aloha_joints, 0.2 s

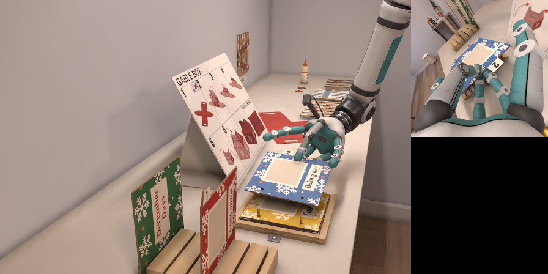R joints 42 85 76 75 76 13, 577 -148 877, 51 81 -31, -8 -31 -95, 0, tips 0 -6 146, 89 -29 145, 6 6 147, -4 6 150, -89 -29 145. Torso joints 866. Camera 519 776 1244, 28 -90 -32, -96 -29 -2
[0.733, 1.481, 1.330, 1.306, 1.331, 0.235, 0.00, 0.000, -0.006, 0.146, 0.089, -0.029, 0.145, 0.006, 0.006, 0.147, -0.004, 0.006, 0.150, -0.089, -0.029, 0.145, 0.866]

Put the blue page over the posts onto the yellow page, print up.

[0.725, 1.478, 1.333, 1.302, 1.327, 0.239, 0.21, 0.002, 0.022, 0.124, 0.089, -0.029, 0.145, -0.011, -0.014, 0.127, 0.018, -0.027, 0.118, -0.089, -0.029, 0.145, 0.866]
